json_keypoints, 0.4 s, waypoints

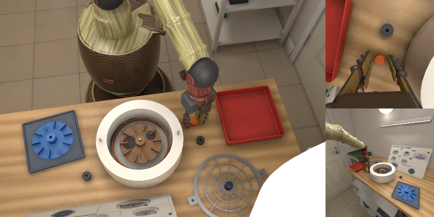R 445 433 24, 0 0 -100, 72 -70 0, 39. Camera 942 459 1025, -45 -12 -88, -25 97 0
{"arm": {"points": [445.0, 433.1, 143.8, 423.9, 453.3, 23.7, 466.2, 412.1, 23.9]}}

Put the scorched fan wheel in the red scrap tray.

{"arm": {"points": [446.8, 427.0, 233.2, 427.1, 449.3, 113.2, 469.2, 408.0, 113.1]}}
